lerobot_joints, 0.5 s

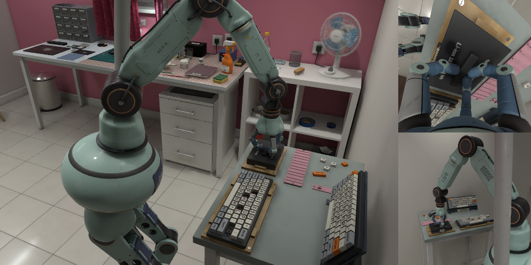R joints -8 30 111 -2 30 33, 453 61 32, 4 0 -100, 92 -40 3, 14, tips 0 -19 129, 9 10 129, -8 10 129. Torso joints 286. Base. Camera 224 -928 675, -1 87 -50, 100 2 0
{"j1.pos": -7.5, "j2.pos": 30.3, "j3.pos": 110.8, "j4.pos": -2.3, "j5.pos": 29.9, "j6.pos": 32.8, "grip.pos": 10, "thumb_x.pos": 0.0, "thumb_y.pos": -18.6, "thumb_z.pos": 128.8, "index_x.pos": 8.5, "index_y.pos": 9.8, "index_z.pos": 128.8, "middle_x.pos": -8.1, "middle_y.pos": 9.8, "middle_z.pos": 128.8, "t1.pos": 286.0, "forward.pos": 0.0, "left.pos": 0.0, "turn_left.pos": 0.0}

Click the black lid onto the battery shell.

{"j1.pos": -7.8, "j2.pos": 29.2, "j3.pos": 111.1, "j4.pos": -3.5, "j5.pos": 30.2, "j6.pos": 34.0, "grip.pos": 0, "thumb_x.pos": 0.0, "thumb_y.pos": -12.5, "thumb_z.pos": 128.6, "index_x.pos": 7.7, "index_y.pos": 4.1, "index_z.pos": 127.4, "middle_x.pos": -6.3, "middle_y.pos": 3.6, "middle_z.pos": 126.7, "t1.pos": 286.0, "forward.pos": 0.0, "left.pos": 0.0, "turn_left.pos": 0.0}
